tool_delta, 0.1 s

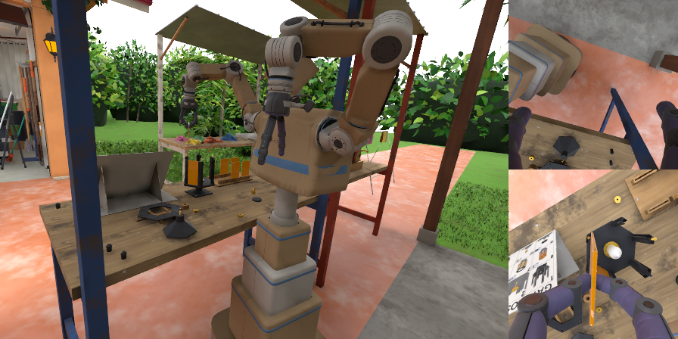R -354 119 1359, -3 99 13, 97 0 25, 0, tips 0 -8 145, 0 6 146. L 56 105 597, 0 100 0, -40 0 -92, 126, tips 0 75 146, 0 -74 147. Base. Camera 515, 2 24 97, 100 -9 0

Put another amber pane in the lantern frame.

R483489517501499498500t500524485i500466476 L500500500t500500500
